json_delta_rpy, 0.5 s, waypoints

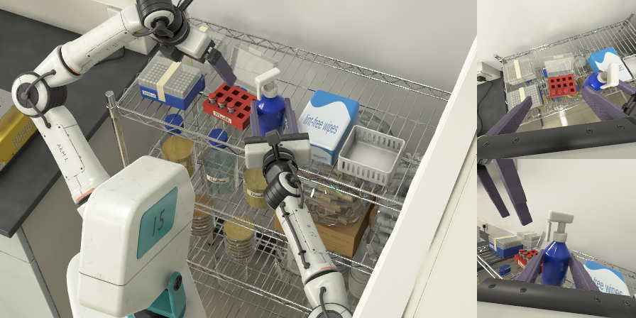R 429 411 87, 25 96 -12, 97 -26 0, 60. L 314 498 166, 36 24 -90, 57 -82 1, 127. Camera 29 -703 1310, 18 62 -76, 95 -32 -4

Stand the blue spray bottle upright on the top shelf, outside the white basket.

{"right": {"position": {"x": -0.2, "y": -0.4, "z": -14.4}, "rotation": {"roll": 0.0, "pitch": 0.0, "yaw": -0.1}, "grip": 0.43}, "left": {"position": {"x": 0.7, "y": 0.6, "z": 0.2}, "rotation": {"roll": -0.2, "pitch": 0.3, "yaw": -0.1}}}
